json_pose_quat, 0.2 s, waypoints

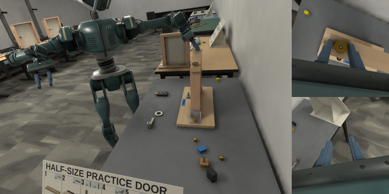R 524 -309 1116, 81 7 -58, 9 -100 0, 38. L 385 550 1083, 22 45 -87, 90 -43 1, 37. Base. Camera 1360 -29 1378, -86 18 -48, 28 95 -14
{"right": {"position": [0.524, -0.309, 1.116], "rotation": [0.019, -0.888, -0.042, -0.457], "gripper": 0.038}, "left": {"position": [0.385, 0.550, 1.083], "rotation": [0.134, -0.817, -0.515, -0.220], "gripper": 0.037}, "base": [0.000, 0.000, 0.000]}

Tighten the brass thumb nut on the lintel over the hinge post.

{"right": {"rotation": [0.020, -0.889, -0.049, -0.455]}, "left": {"position": [0.387, 0.549, 1.083], "rotation": [0.177, -0.692, -0.674, -0.187]}}
